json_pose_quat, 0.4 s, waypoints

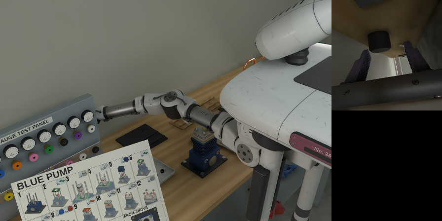R 894 370 855, 3 76 -65, -100 5 1, 62. Base. Camera -176 713 1751, 64 -55 -54, -67 -74 -3
{"arm": {"position": [0.894, 0.370, 0.855], "rotation": [0.299, -0.626, 0.659, 0.290], "gripper": 0.062}, "base": [0.000, 0.000, 0.000]}

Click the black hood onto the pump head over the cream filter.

{"arm": {"position": [0.895, 0.371, 0.845], "rotation": [0.300, -0.626, 0.659, 0.289]}}
